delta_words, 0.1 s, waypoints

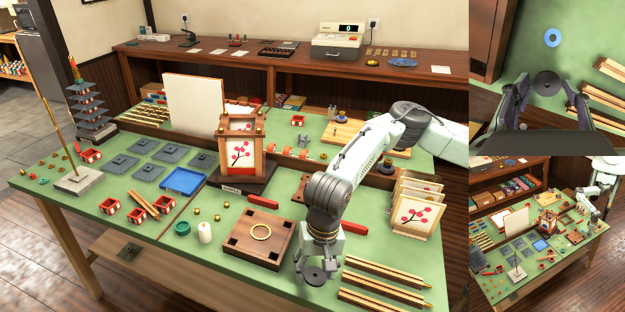R 158 624 420, 0 100 0, 100 0 -2, 62. Base. Camera 642, -3 56 83, 100 5 0

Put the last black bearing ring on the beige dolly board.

R up 1 close 18 B501500500
